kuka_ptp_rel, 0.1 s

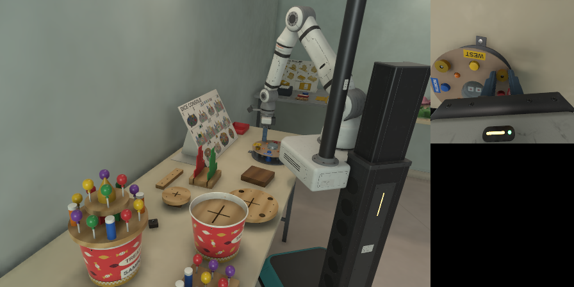R joints -20 39 126 0 15 -46, 447 141 68, 0 0 -100, 92 -40 0, 24. Torso joints 541. Base. Camera -899 778 642, 89 -25 -39, -25 -97 4

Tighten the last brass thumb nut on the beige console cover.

PTP_REL {A1 0.10, A2 -0.02, A3 0.07, A4 0.69, A5 -0.18, A6 11.77}
GRIP(0.0)
